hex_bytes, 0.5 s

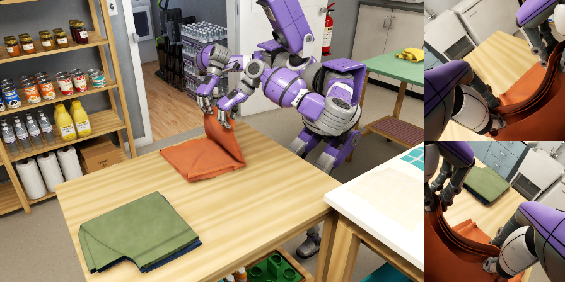R -33 583 1200, 7 100 -5, -68 1 -73, 2, tips 16 33 125, 22 50 126, 4 51 125, -13 48 122. L 29 583 1098, -3 100 9, 96 0 30, 1, tips 16 -35 125, 23 -51 126, 4 -52 125, -13 -47 122. Base. Camera 1590, -2 51 86, 100 5 0

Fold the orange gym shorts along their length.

800800800800800800FF7800800800800800800800800800800800800800800800800800800FFF8008008008008008008008008008008008007DA800800
